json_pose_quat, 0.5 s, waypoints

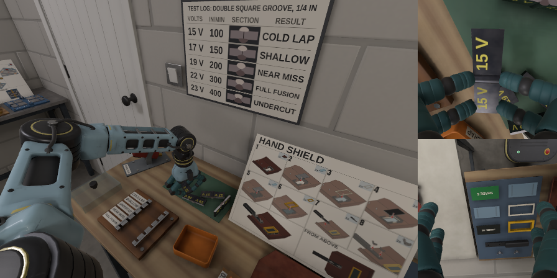R 275 -386 1116, 0 0 -100, 0 100 0, 112, tips 19 -66 131, 19 66 131, -19 66 131, -19 -66 131. L 451 438 864, 0 -1 -100, 95 -33 0, 21, tips 19 18 109, 19 -19 109, -19 -20 109, -19 18 108. Base. Head 40 33. Camera 121 57 1410, 64 54 -55, 64 -77 0
{"right": {"position": [0.275, -0.386, 1.116], "rotation": [0.001, 0.000, -1.000, 0.000], "gripper": 0.112, "thumb": [0.019, -0.066, 0.131], "index": [0.019, 0.066, 0.131], "middle": [-0.019, 0.066, 0.131], "ring": [-0.019, -0.066, 0.131]}, "left": {"position": [0.451, 0.438, 0.864], "rotation": [0.003, 0.814, 0.581, -0.001], "gripper": 0.021, "thumb": [0.019, 0.018, 0.109], "index": [0.019, -0.019, 0.109], "middle": [-0.019, -0.020, 0.109], "ring": [-0.019, 0.018, 0.108]}, "base": [0.000, 0.000, 0.000], "head": [0.697, 0.576]}

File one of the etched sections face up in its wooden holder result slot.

{"left": {"position": [0.425, 0.489, 0.878], "rotation": [0.000, 0.617, 0.787, -0.001], "gripper": 0.006, "thumb": [0.019, 0.013, 0.106], "index": [0.019, -0.012, 0.105], "middle": [-0.019, -0.014, 0.105], "ring": [-0.019, 0.012, 0.105]}}
